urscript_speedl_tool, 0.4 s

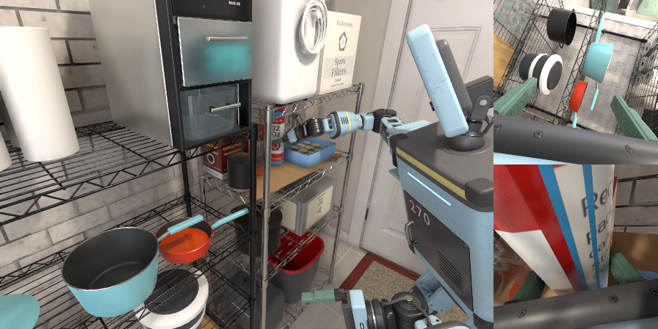R 132 433 1268, -84 40 37, 39 -1 92, 78. L 152 589 444, -94 28 20, -27 -96 5, 110. Camera 663, 0 41 91, 100 0 0

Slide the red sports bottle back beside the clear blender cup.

speedl(in_tool([-0.033, -0.093, -0.102, 0.31, 0.01, -0.14]), a=5) # right
rq_move(87) # right
speedl(in_tool([0.000, 0.000, 0.000, 0.00, 0.00, 0.00]), a=5) # left
rq_move(0) # left
